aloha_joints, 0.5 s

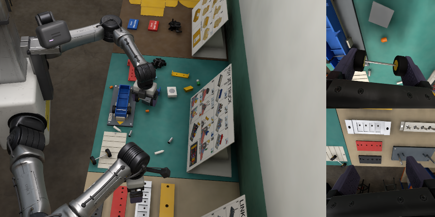R joints 140 78 -121 116 106 -102 37, 391 -429 1075, 0 0 -100, 0 -100 0, 94. L joints 84 30 -88 104 84 -90 -43, 500 89 896, 1 -1 -100, 89 -46 1, 85. Torso joints 247. Base. Camera 333 -1005 2194, 14 62 -78, 99 -16 5
[1.467, 0.525, -1.538, 1.819, 1.469, -1.563, -0.759, 0.90, 2.437, 1.365, -2.116, 2.027, 1.853, -1.774, 0.643, 1.00, 0.247, 0.000, 0.000, 0.000]

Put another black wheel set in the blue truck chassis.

[1.459, 0.766, -1.528, 2.196, 1.480, -1.591, -0.369, 0.79, 2.438, 1.363, -2.115, 2.025, 1.853, -1.776, 0.643, 1.00, 0.247, 0.000, 0.000, 0.000]
